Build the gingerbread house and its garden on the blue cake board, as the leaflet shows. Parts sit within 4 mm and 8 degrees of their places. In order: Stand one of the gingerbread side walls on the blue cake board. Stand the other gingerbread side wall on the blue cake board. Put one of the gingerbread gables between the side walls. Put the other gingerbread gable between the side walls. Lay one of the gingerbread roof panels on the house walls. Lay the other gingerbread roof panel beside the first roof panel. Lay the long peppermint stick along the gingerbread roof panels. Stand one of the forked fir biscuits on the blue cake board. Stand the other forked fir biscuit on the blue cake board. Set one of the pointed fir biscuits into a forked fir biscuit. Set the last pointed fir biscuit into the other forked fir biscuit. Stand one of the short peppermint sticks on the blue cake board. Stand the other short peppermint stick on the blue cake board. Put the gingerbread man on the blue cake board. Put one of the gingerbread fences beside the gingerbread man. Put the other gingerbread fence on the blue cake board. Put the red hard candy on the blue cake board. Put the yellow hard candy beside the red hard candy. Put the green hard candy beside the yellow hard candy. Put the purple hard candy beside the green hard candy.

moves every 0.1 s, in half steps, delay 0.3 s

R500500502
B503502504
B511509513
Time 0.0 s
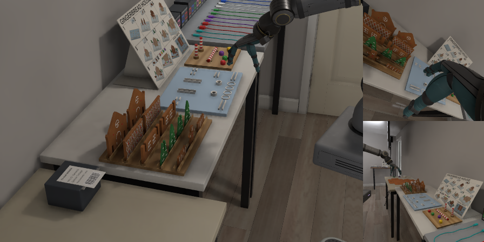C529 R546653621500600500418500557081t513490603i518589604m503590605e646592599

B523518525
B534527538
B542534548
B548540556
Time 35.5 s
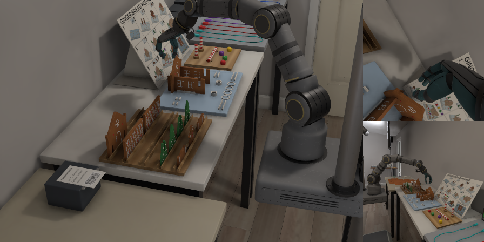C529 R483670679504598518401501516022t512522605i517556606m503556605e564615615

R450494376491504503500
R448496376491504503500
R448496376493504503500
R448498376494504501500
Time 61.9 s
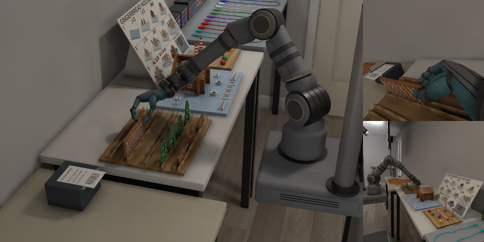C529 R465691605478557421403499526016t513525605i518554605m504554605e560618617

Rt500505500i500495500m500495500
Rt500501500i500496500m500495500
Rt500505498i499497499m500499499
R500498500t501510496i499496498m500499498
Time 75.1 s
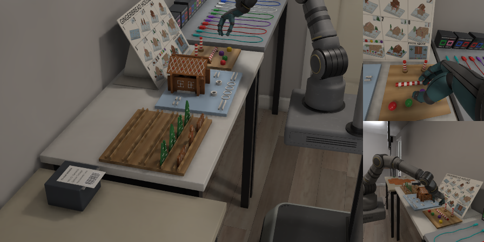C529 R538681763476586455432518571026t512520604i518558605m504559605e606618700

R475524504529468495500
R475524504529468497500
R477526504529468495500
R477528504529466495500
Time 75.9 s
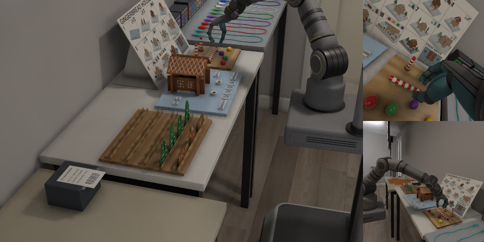C529 R531690765496598483409503542026t512520604i518558605m504559605e602623703

R488526500514484498500
R496524501508490499500
R498516502
hold
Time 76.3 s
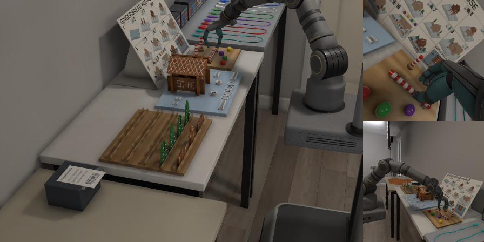C529 R527695766499600498403500526026t512520604i518558605m504559605e600625705

hold
hold
R500506498
R500514498498502498500t500502500i500498500m500498500
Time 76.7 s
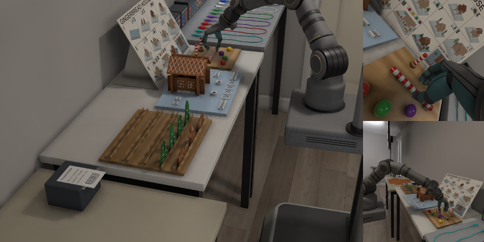C529 R527698766500600500403499523026t512520604i518558605m504559605e600626706

R498526498t501504500m500499500
R498530500t500502500i500498500m500499500
R498528500t500504500i500495500m500496500
R500522500t500504500i500495500
R500512500i500495500m500496500
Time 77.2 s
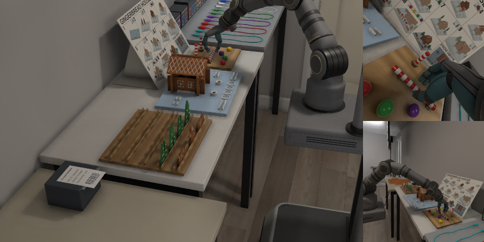C529 R527701766500600500403501524022t513523604i518557605m504557605e600627706

R500506500t500504500i500494500m500495500
Rt500503500i500494500
Rt500499500i500497499m500495500
Ri500499499m500495500
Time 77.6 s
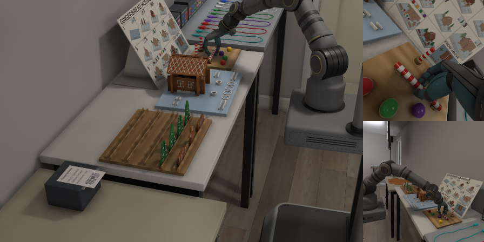C529 R527704766500600499403501524014t513526604i518552606m504553605e599628707

R500500500t500502500i500496499m499500500
R500492500t500508499i499494499
R500482498500502500500t501510497i499493498m500500499
R497472491500508500500t501509497m500498499
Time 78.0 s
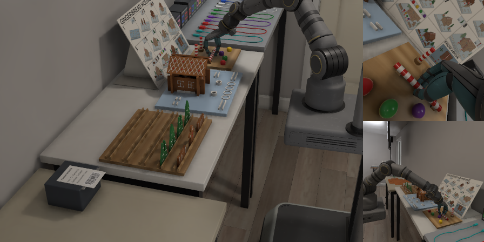C529 R527704766500600500403500524011t513525605i518549605m504548606e599628707

R493464479500518500500t501508498i500493498m501497499
R487464465500530500500
R485466457500538498500
R482470450500542498500
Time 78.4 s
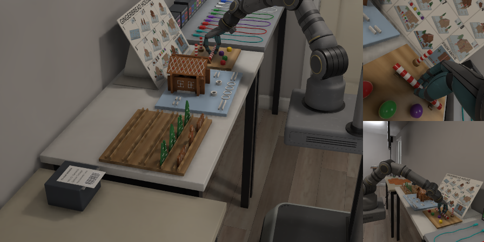C529 R527701765500600499404500526009t512527604i517549606m503550605e599627706

R482470450500544500500
R484472451500544500500
R484472451500544500500
R484474451500544500500
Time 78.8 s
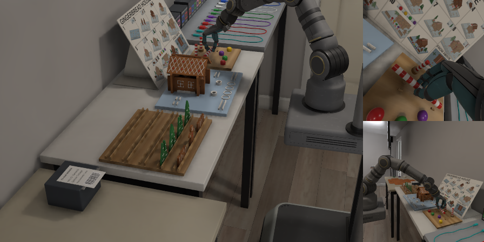C529 R524696758501600499412501547010t512527605i518548606m504550605e597619697

R482474448500546500500
R482474450500546500500
R482474448500546500500
R482472448500544500500t502509498
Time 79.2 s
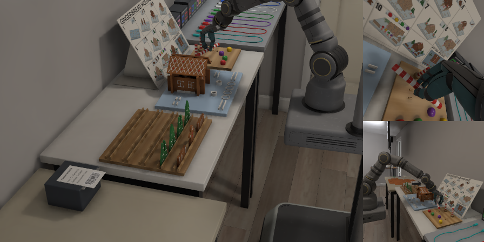C529 R521691749500600499427501569010t512527605i518548606m504550605e593614684

R483474446500544500500
R479472444500546500500
R478470440500546498500
R477466433500546500500
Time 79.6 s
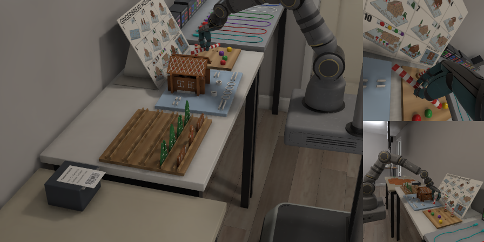C529 R518686740500600499449501586009t512527605i518548606m504550605e589612672

R476464427500544500500
R471460416500544500500
R467454405500544500500
R464452397500542498500
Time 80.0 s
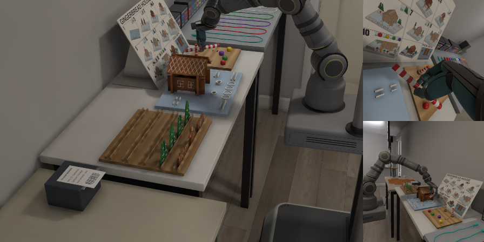C529 R515681729500600499474501597009t513527605i518548606m504550605e586613662

R466454397500538500500
R469460406500532500500
R473468418498528500500
R475476429498524498500t503509497i499494498m499498499
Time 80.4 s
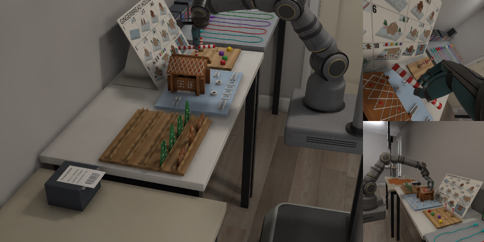C529 R509673713500600500500500600009t513527605i518548606m504550605e583615655

R480486438498522498500
R485500455500516500500
R492510476
R497512493
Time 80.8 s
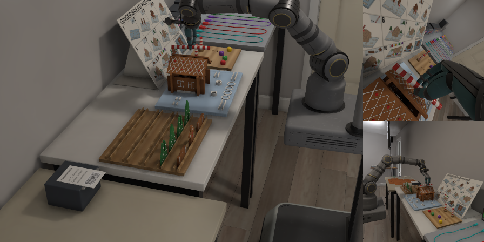C529 R504668698500600500517500599009t513527605i518548606m503549605e578620650

hold
R500502502498500500500
hold
hold
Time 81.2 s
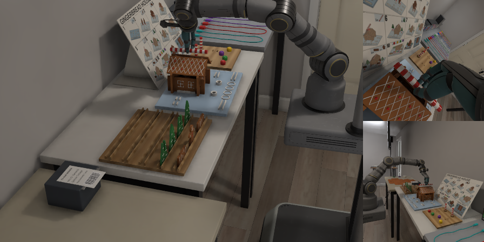C529 R503669693500600500522500597009t514527605i518549606m503549605e576622649

R502504500500500502500t500508498
R504510501501498504500
R504516501
R504516501501498504500
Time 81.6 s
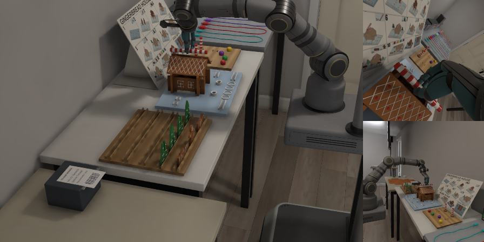C529 R502669693500600499522501597009t514527605i518549606m503549605e576623649

R502514500
R500510500
R500506502
hold
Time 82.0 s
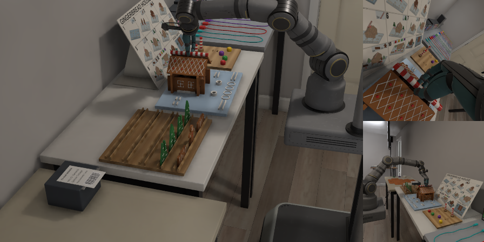C529 R503672693497600500522501598009t513527605i518549606m503549605e577621648

R500502502
hold
hold
Rt501504499i500497499m500499500
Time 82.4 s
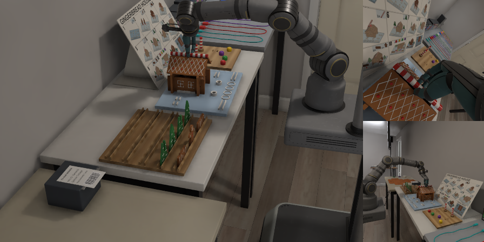C529 R503673693497600500521501598009t513527605i518548606m503549605e577621647

Rt500501500i500499500m500499500
Rt500499500i500501500m500501500
Rt500499500i500502500m500502500
Rt500498500i500503500m500503500
Rt500498499i500504500m500504500
Rt500496500i500509500m500507501
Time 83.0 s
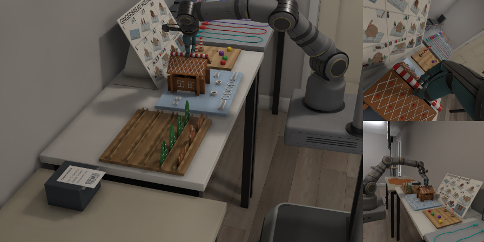C529 R503673693497600500521500598011t513525605i518549606m503549605e577621647

Rt500499500i500509499m500508501
Ri500504500m500504501
Ri500499500m501500500
R502494502t500498500i500501500m500502500
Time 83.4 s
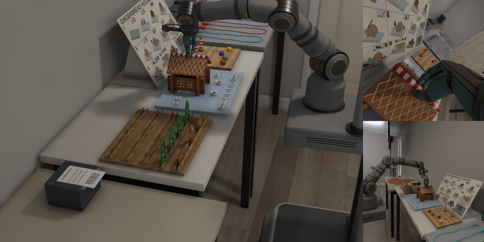C529 R503673693497600500521501598018t513523605i518553606m503553605e577621647

R502484502m500502500
R501470496500496500500t500501500i500498500m500499500
R498454486500492500500i500497500m500497500
R497454467500482500500
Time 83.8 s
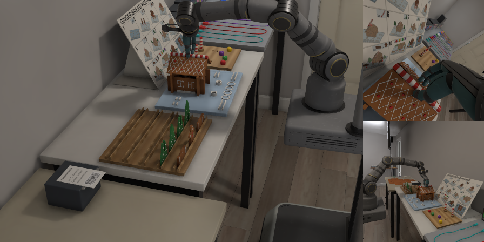C529 R503673693497600500521501598022t513522605i518557606m503557605e577621647

R495468444500470500500
R494488426500460498500
R492500416500456498500
R492506414500454500500
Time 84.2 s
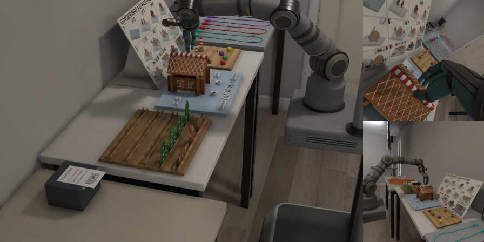C529 R503666691497600500517500599020t513523605i518555606m503556605e579620647

R492510414500454500500
R494514414500454500500
R494516414500456498500
R494518414500456500500
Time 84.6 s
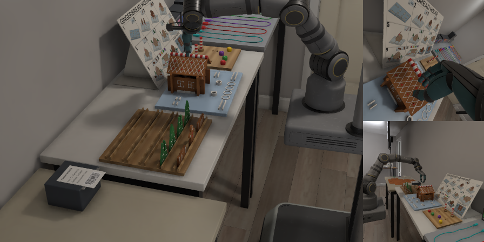C529 R501665677498600500492500600019t513523605i518555605m503555605e586616644

R492518414500454500500
R492518414500454500500
R492520416500454498500
R494520416500456498500
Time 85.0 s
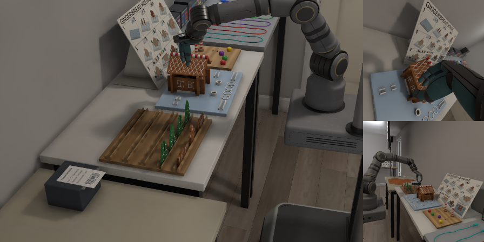C529 R500668661498600500465500594019t513523605i518555605m503555605e591613642

R494520416500456500500
R494522414500454500500
R492522414500454500500
R492522416500454500500
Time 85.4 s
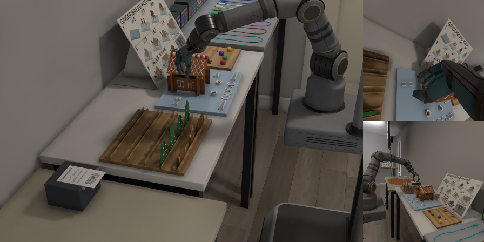C529 R499672646499600500440499580019t513523605i518555605m503555605e594612640

R492522416500456500500
R493524418500456500500
R493526420500458498500
R494528426498460498500
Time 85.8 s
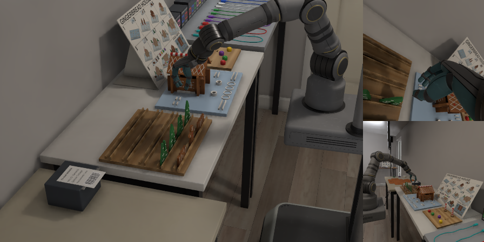C529 R497676631499600500421499561019t513523605i518555605m503555605e594612639

R495528434498464500500
R496528451498472500500
R497526471500484500500
R498520488
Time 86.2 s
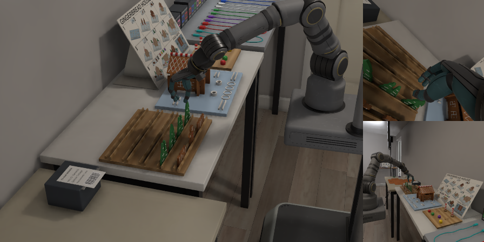C529 R496680616500600501408500538019t513523605i518555605m503555605e593614636

R498510498500498500500
R500502502
hold
hold
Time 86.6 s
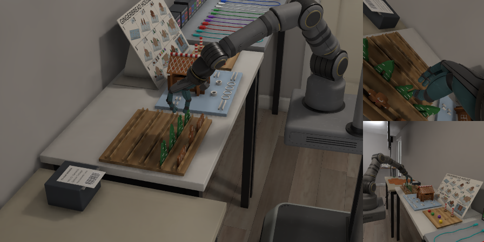C529 R496685609500600501404500526019t513523605i518555605m503555605e591616635

hold
hold
R501498504
hold
hold
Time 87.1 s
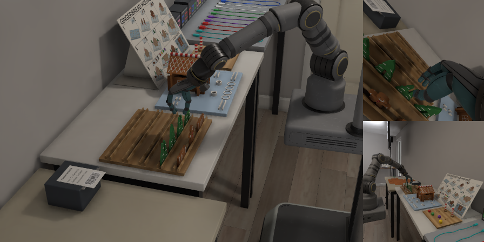C529 R496685609500600500403500526019t513523605i518555605m503555605e591616635

hold
R499508504
R497518504
R497536504500500502500
R498548502t500503500i500498500m500498500
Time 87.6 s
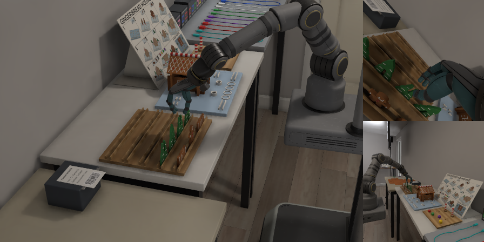C529 R496685609500600500403500526019t513523605i518555605m503555605e591616635

R500558502t500505499i500497500m500499500
R502558500t500503500m500498500
R502546502t500505500i500494500m500495500
R500530502t500504500i500494500
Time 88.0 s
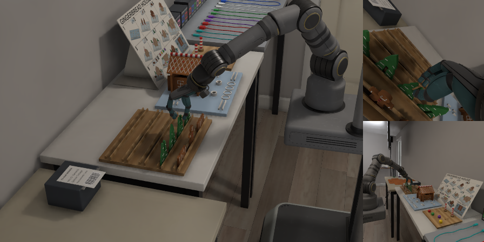C529 R495692609499600500403499526017t513524605i518554606m503554605e590617634

R500514502t500505500i500494500m500495500
R500506502t500505500i500494500m500495500
Rt500505500i500494500m500495500
Rt500500499i500499499m500495500
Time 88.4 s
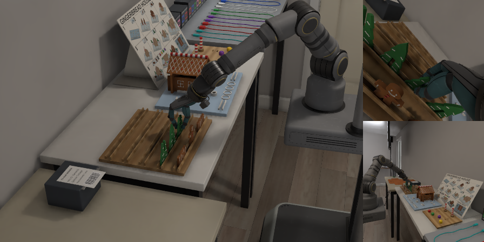C529 R495699609499600500403499526007t513529605i518548606m503550605e588619631

Rt500504498i500495498m500499499
R500500502t501510497i499494498m500499499
R500490502t501512497
R500476502t501510497m500499499
